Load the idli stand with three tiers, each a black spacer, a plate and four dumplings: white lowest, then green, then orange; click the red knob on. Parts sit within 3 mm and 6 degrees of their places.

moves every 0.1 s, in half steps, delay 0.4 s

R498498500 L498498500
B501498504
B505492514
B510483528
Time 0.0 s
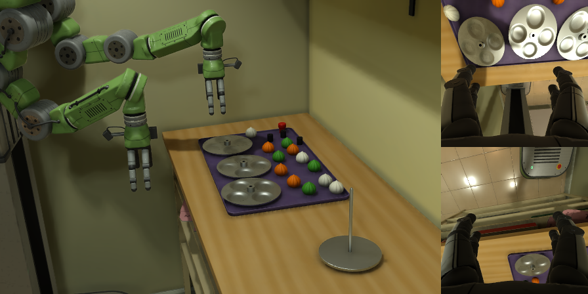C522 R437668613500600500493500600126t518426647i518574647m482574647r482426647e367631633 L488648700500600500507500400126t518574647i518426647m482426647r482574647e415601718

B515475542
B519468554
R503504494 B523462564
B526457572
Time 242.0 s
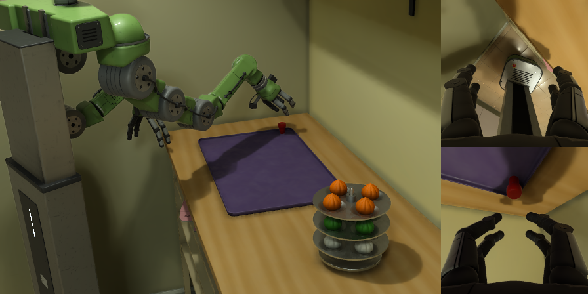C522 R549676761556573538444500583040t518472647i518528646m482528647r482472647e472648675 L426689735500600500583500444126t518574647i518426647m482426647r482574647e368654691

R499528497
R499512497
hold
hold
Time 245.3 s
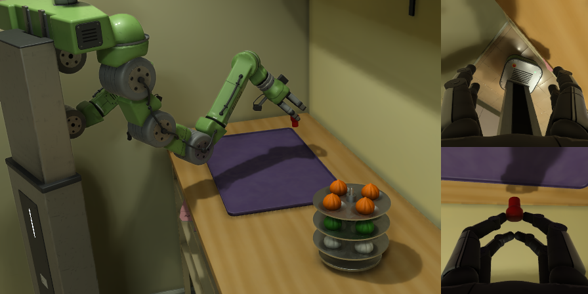C522 R555660701566573520471499596022t518481646i518520646m482507642r482492642e470664650 L426689735500600500583500444126t518574647i518426647m482426647r482574647e368654691

R510482388497520501500
R510480388499520502500
R510480388500520500500
R509480387498520499500
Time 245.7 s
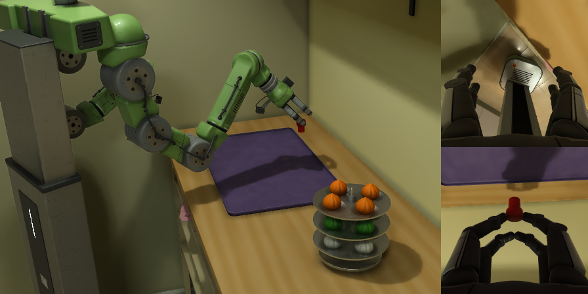C522 R557656677568573511485499599022t518481646i518519646m482507642r482493642e470666642 L426689735500600500583500444126t518574647i518426647m482426647r482574647e368654691

R509480387498520499500
R509480387500520500500
R510478390500520500500
R510480390499520502500
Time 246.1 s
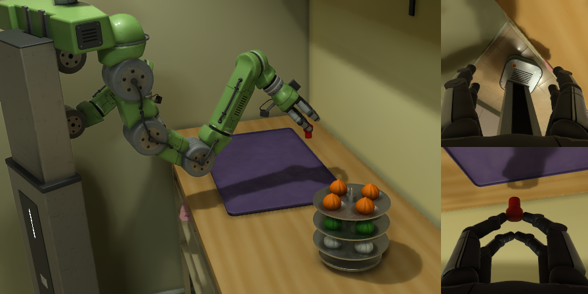C522 R560653654568573502498499600022t518481646i518519646m482507642r482493642e472666635 L426689735500600500583500444126t518574647i518426647m482426647r482574647e368654691

R510478390497520501500
R510480390498520499500
R508480389500520500500
R508480389500518500500
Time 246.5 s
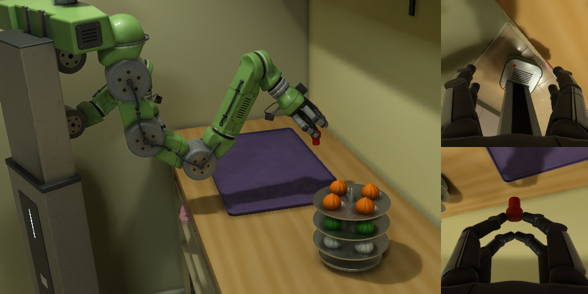C522 R562649631568573493512499599022t518481646i518519646m482507642r482493642e474665627 L426689735500600500583500444126t518574647i518426647m482426647r482574647e368654691

R508478389498518499500
R507480391498520499500
R507480391500520500500
R509484392500520500500
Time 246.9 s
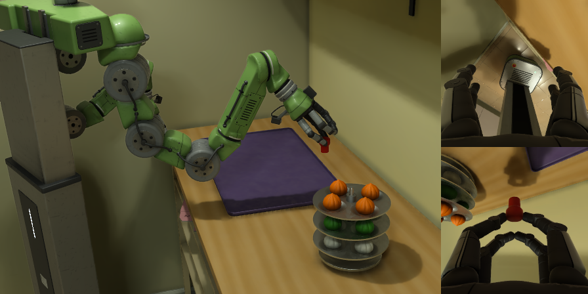C522 R564645608566573483525499597022t518481646i518519646m482507642r482493642e478662619 L426689735500600500583500444126t518574647i518426647m482426647r482574647e368654691

R508486389498516499500
R508488389498510499500
R507492391
R506496397
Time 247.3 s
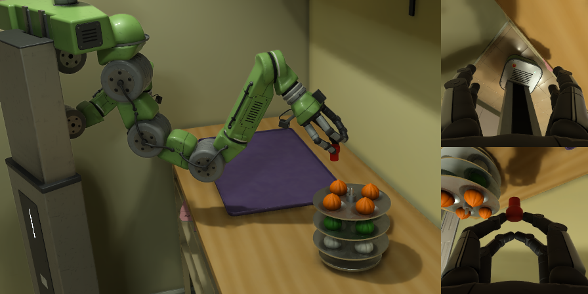C522 R566641585563574475538499593022t518481646i518519646m482507642r482493642e483658609 L426689734500600500583500444126t518574647i518426647m482426647r482574647e368654691

R505498414
R502498439
R500498467
R499496488
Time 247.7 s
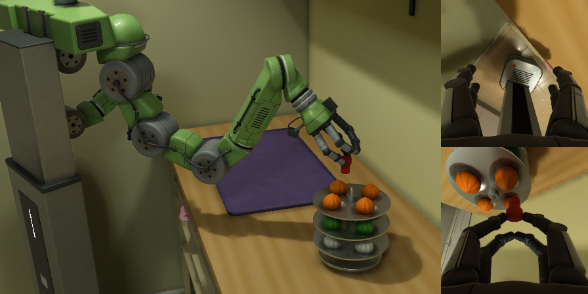C522 R569640562561574471543500590022t518481646i518519646m482507642r482493642e486655598 L426689734500600500583500444126t518574647i518426647m482426647r482574647e368654691

hold
hold
hold
hold
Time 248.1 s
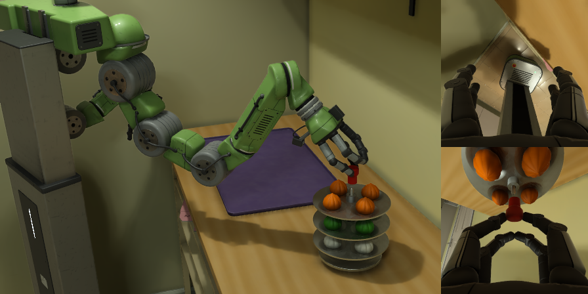C522 R570640550561573471543500590022t518481646i518519646m482507642r482493642e487653591 L426689734500600500583500444126t518574647i518426647m482426647r482574647e368654691

hold
R494498504
hold
R495498502
hold
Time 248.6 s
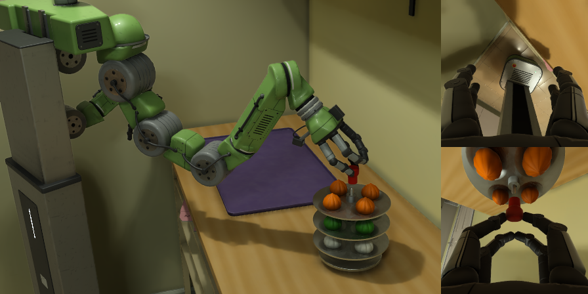C522 R570640550561573470543500590022t518481646i518519646m482507642r482493642e487653591 L426689734500600500583500444126t518574647i518426647m482426647r482574647e368654691

hold
R496506498t500512496i500483494m500496499r500504499
R496514498i500482493m500495498r500505498
R496518498t500513495i500481493
R498514499t500515494i500478491m500492496r500508496
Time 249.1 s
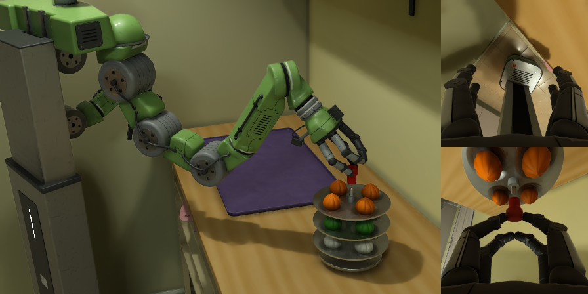C522 R569640551561573470543500590022t518481646i518519646m482507642r482493642e487653591 L426689734500600500583500444126t518574647i518426647m482426647r482574647e368654691

R497512501t500522490i500468485m500483490r500517490
R497510501t500524489i500467483m500482489r500519489
R497508501t500525489i500466483m500481489r500520489
R496508500t500525488
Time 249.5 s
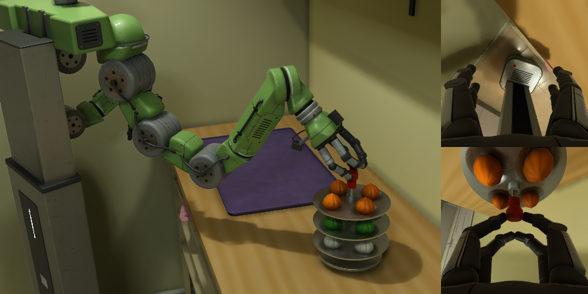C522 R569643550561573471543500590022t518482646i518519646m482506642r482494642e486654591 L426689734500600500583500444126t518574647i518426647m482426647r482574647e368654691

R496508500
R496508500
hold
R497500501
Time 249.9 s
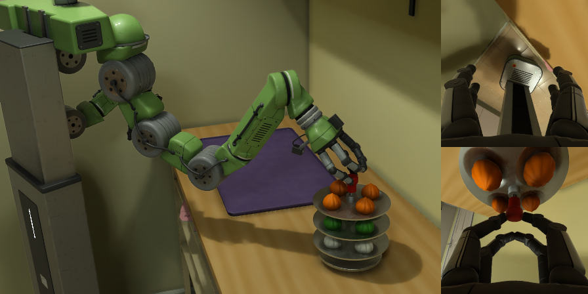C522 R570645550561573470543500590020t518482646i518519646m482505642r482495642e485656592 L426689734500600500583500444126t518574647i518426647m482426647r482574647e368654691

hold
hold
R497502501
R497506501
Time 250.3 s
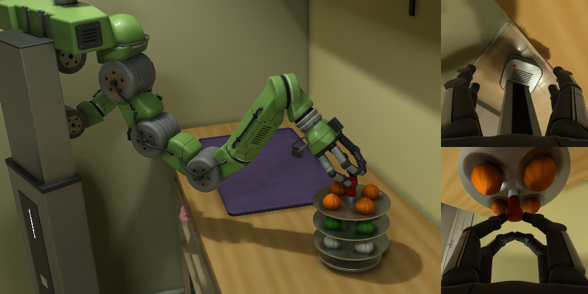C522 R569647550561573470543500590020t518482646i518519646m482505642r482495642e484657592 L426689734500600500583500444126t518574647i518426647m482426647r482574647e368654691

R497510501
R497514501
R498518499
R498522499
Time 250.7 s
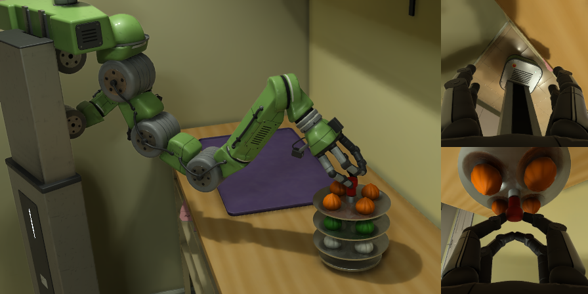C522 R569647550561573470543500590020t518482646i518519646m482505642r482495642e484657592 L426689734500600500583500444126t518574647i518426647m482426647r482574647e368654691

R498526499
R500528500
R500528500
hold
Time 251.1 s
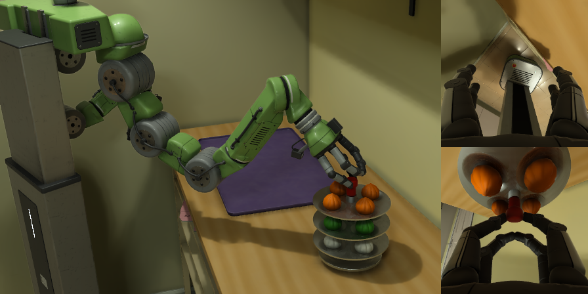C522 R569648550562573470543500590020t518482646i518519646m482505642r482495642e483658593 L425689735500600500583500444126t518574647i518426647m482426647r482574647e368654691

hold
R500518500
R500508500
R500500500
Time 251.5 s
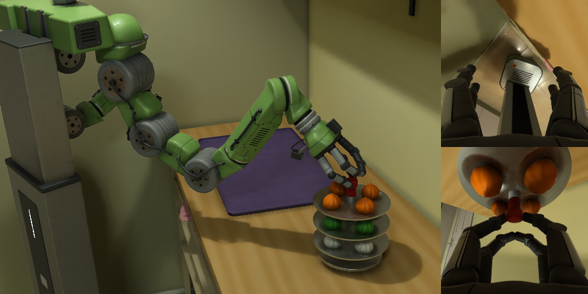C522 R569648550562572470543500590020t517482646i518519646m482505642r482495642e483658593 L425689735500600500583500444126t518574647i518426647m482426647r482574647e368654691

R498492499
hold
hold
hold
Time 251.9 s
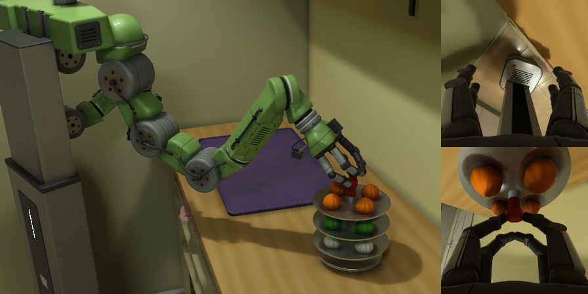C522 R569648550562573470543500590020t518482646i518519646m482505642r482495642e483658593 L426689735500600500583500444126t518574647i518426647m482426647r482574647e368654691

Rt500519492i500473488m500485492r500515492
Rt500507498i500490497m500495498r500505498
Rt500499500i500501500m500501500r500499500
Rt500499500i500501500m500501500r500499500
Rt500499500i500501500m500501500r500499500
